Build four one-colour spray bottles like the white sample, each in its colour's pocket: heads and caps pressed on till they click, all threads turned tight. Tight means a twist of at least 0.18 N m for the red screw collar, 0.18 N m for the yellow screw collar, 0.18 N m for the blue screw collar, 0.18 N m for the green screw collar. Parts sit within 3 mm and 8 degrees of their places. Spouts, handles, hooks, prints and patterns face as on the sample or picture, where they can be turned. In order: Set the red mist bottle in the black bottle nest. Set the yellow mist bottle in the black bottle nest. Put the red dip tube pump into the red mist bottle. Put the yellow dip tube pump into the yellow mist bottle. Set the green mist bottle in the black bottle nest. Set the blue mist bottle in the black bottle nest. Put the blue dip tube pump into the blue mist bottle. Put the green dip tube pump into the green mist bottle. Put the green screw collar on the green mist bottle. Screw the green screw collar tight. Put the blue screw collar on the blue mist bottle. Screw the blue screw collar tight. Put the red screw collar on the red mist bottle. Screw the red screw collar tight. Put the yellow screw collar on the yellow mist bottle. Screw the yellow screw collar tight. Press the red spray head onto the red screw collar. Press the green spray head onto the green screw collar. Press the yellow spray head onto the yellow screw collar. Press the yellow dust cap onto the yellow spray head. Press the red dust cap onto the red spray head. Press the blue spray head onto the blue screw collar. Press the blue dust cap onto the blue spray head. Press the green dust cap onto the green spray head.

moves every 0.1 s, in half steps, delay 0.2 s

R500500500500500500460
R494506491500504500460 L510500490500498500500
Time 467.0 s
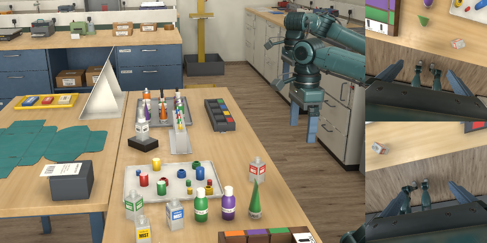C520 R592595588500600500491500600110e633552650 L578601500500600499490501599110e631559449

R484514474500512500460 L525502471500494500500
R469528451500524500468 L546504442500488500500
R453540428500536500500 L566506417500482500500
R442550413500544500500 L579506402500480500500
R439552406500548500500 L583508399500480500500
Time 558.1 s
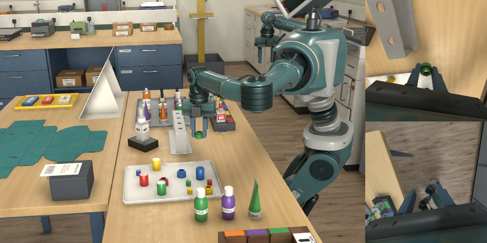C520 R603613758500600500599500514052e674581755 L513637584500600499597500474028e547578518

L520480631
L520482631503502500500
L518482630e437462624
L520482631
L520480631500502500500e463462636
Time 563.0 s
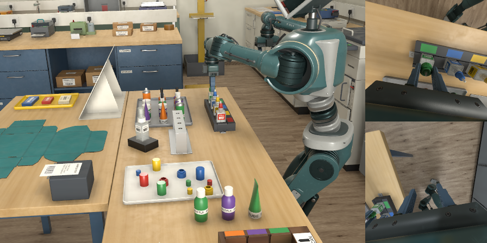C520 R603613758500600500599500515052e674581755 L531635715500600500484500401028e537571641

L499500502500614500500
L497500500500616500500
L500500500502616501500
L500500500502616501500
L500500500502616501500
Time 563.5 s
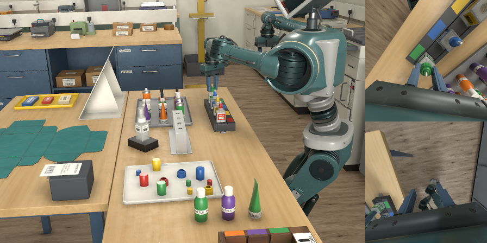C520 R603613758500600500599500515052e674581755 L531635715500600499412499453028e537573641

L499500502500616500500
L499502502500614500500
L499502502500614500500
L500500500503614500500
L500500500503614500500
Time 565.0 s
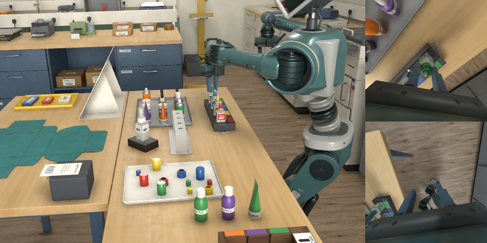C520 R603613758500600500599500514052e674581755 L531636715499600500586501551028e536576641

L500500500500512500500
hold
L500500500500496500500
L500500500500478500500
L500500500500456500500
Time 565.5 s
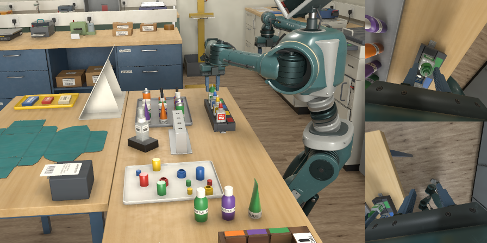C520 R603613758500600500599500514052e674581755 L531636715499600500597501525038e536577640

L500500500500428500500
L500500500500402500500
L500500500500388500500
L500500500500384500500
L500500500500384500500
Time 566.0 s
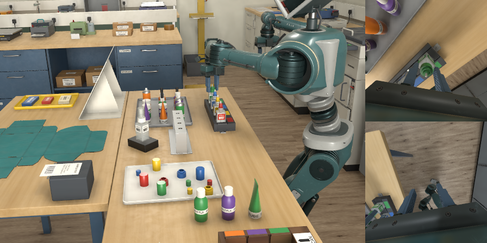C520 R603613758500600500599500515052e674581755 L531636715499600500573501568038e536576640

L500500500500384500500e501490498
L500500500500382500500
L500500500500382500500
L500500500501384498500
L500500500501384498500
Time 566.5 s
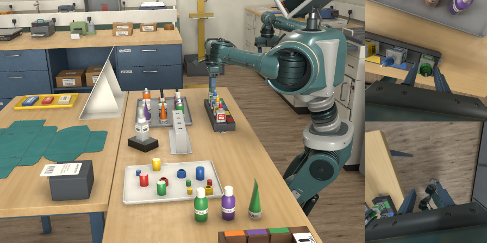C520 R603613758500600500599500514052e674581755 L531636715499600500477500597038e536575641

L500500500500384500500
L500500500498382499500
L500500500500382500500
L500500500500382500500
L500500500500382500500
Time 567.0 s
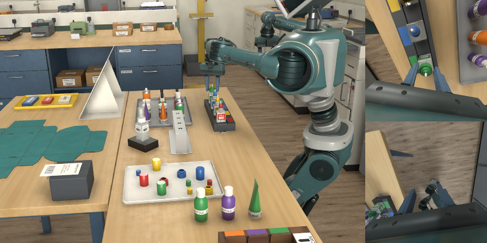C520 R603613758500600500599500514052e674581755 L531636715499600500404499529038e536574641

L500500500498382499500
L500500500498384499500
L500500500500384500500
L500500500499384502500
L500500500500382500500
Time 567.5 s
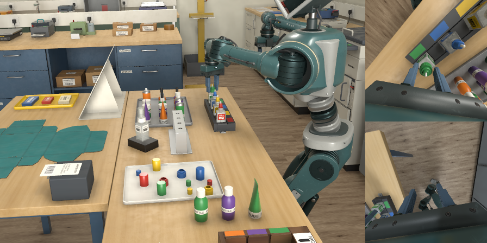C520 R603613758500600500599500515052e674581755 L531636715500600500428500430038e537573641

L500500500500382500500
L500500500500382500500e505484503
L502500501498384499500
L500500500498384499500
L500500500500384500500
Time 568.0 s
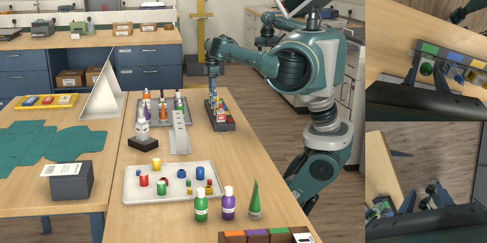C520 R603613758500600500599500515052e674581755 L531636715499600500536500407038e538570641

L500500500500390500500
L501500498500412500500
L500500500500438500462
L500500500500468500500
hold
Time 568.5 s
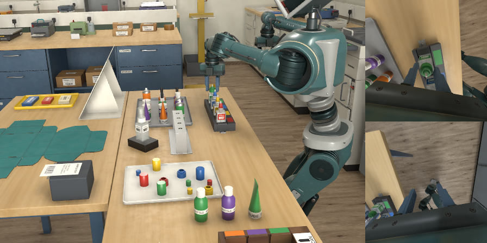C520 R603613758500600500599500515052e674581755 L531636715499600500594501466038e538568642

L500500500500498500500
hold
hold
L498500499500522500500
L498500499500546500500
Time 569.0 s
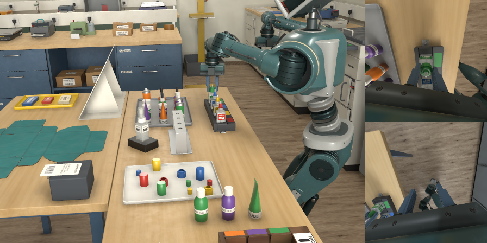C520 R603613758500600500599500514052e674581755 L531636715499600500598501481029e538568642

L500500500500574500500
L500500500500598500500
L500500500500612500500
L500500500500616500500
L500500500500616500500
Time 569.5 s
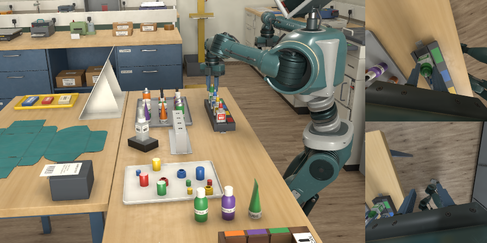C520 R603613758500600500599500514052e674581755 L531636715499600500577501436029e538569641

L500500500500618500500
L500500500502618501500
L500500500502618501500
L500500500502618501500
L499500502500618500500
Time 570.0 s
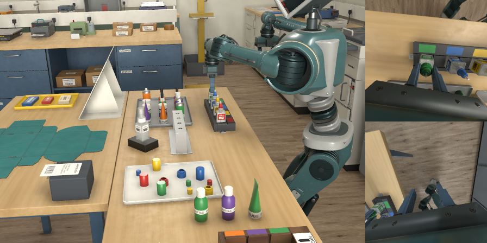C520 R603613758500600500599500515052e674581755 L531636715499600500483500401029e537571641

L499500502500616500500
L500500500500618500500
L500500500502618501500
L500500500502616501500
L499500502500616500500
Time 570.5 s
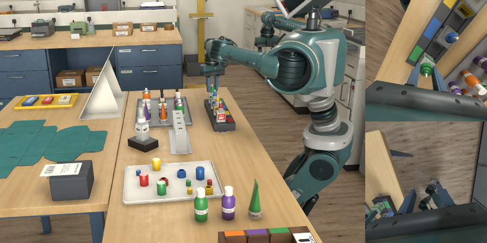C520 R603613758500600500599500515052e674581755 L531636715499600499406499467029e537573641

L499500502500618500500
L500500500503618500500
L500500500503618500500
L500500500500616500500
L499500502500616500500
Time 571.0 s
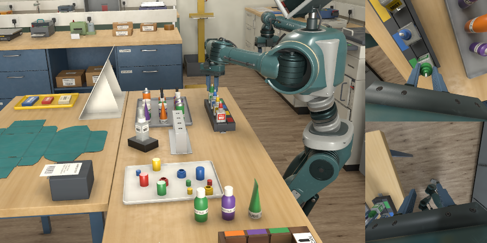C520 R603613758500600500599500515052e674581755 L531636715499600500425500566029e536575641

L499502502500618500500
L500502500502618501500
L500500500502618501500
L500500500500618500500
L499500502500616500500
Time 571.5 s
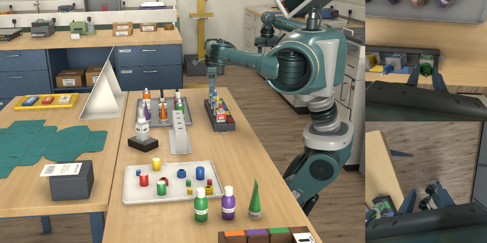C520 R603613758500600500599500515052e674581755 L531636715499600500530500595029e536576640

L500500500500608500500
L500500500500588500500
L500500500500562500510
L500500500500532500509
L500500500500512500500
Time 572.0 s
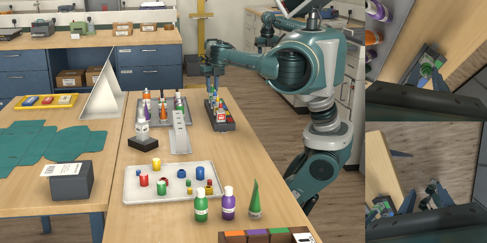C520 R603613758500600500599500514052e674581755 L531636715499600500592501539029e536577641

hold
L500500500500496500500
L500500500500482500500
L500500500500462500500
L500500500500432500500
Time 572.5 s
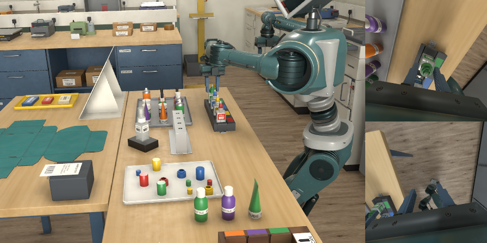C520 R603613758500600500599500514052e674581755 L531636715499600500597501526038e536577641

L500500500500408500500
L500500500500396500500
L500500500500390500500
L500500500500390500500
L498500499500390500500
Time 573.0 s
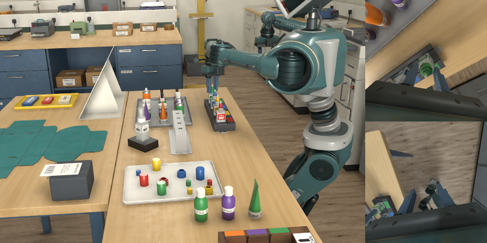C520 R603613758500600500599500514052e674581755 L531636715499600500562501578038e536576641

L500500500500390500500
L500500500500390500500
L500500500500392500500e502490501
L500500500500398500500
L500500500500418500500
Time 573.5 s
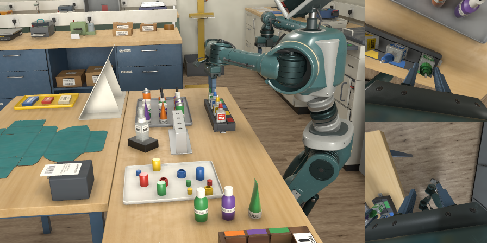C520 R603613758500600500599500514052e674581755 L531636715499600500459500591038e536575641

L500500500500442500462
L500500500500470500500
hold
hold
L500500500500504500500
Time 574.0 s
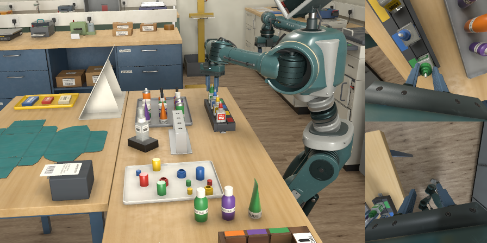C520 R603613758500600500599500514052e674581755 L531636715499600500418499557029e536574641

L500500500500518500500
L500500500500538500500
L500500500500566500500
L500500500501590498500
L500500500501602498500
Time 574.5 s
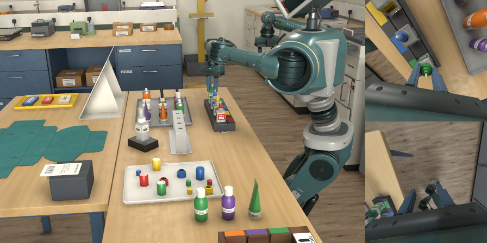C520 R603613758500600500599500515052e674581755 L531636715499600500426499567029e536574641

L500500500500606500500
L500500500500608500500
L500500500500610500500
L500500500500608500500
L500500500500600500500
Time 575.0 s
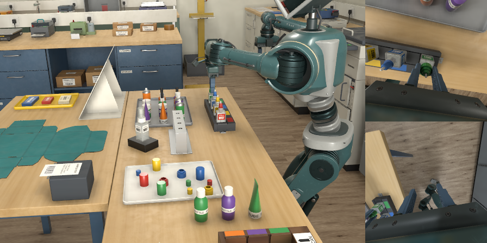C520 R603613758500600500599500515052e674581755 L531636715499600500506500600029e536576641

L500500500500580500500
L500500500500558500500
L501500498500532500500
L500500500500512500500
hold
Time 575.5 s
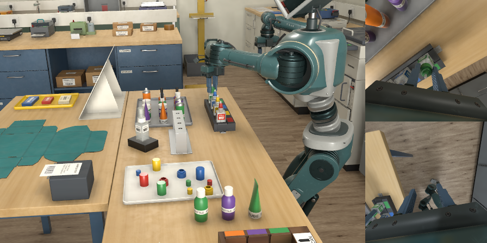C520 R603613758500600500599500514052e674581755 L531636715499600500573500568030e536576641

hold
L500500500500502500514
hold
hold
hold
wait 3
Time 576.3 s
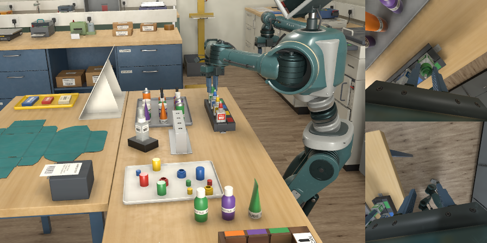C520 R603613758500600500599500514052e674581755 L531636715499600500576500565029e536577641

hold
L500496500
L500478500
L500452497
L496428485500498500500
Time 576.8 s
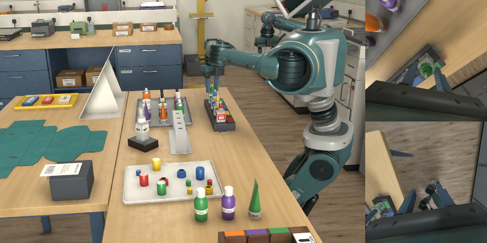C520 R603613758500600500599500514052e674581755 L531636715499600500577500564043e536576641

L491418467500494500500
L485446431500488500500
L478482399500480500500
L471506377500476500500e424484383
L472510373498476499500
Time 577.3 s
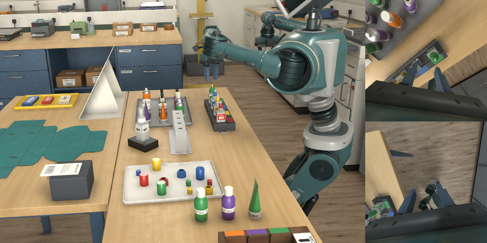C520 R603613758500600500599500514052e674581755 L529621705499600500573500569043e530567633

L473512371498476499500
L474512374498476499500
L472510373498474499500
L472510373498474499500
L472512373498476499500e494500373
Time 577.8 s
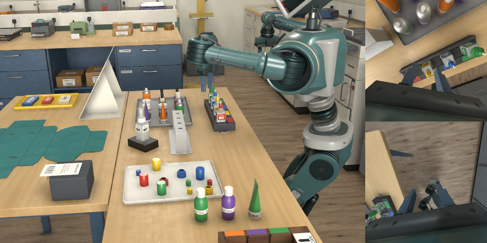C520 R603613758500600500599500514052e675581755 L522623669499600501554500584043e513565594

L472512373498476499500
L472512373500474500500
L472512373499474502500
L472510373497476500500
L474510374498476499500
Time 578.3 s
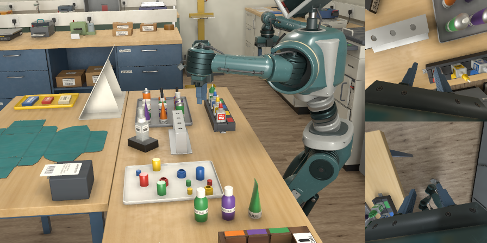C520 R603613758500600500599500514052e675581755 L516626639499600501536499593043e514566567

L472510373498476499500
L472510373498476499500
L473510376498476499500
L473510376499476502500
L474510374499476502500
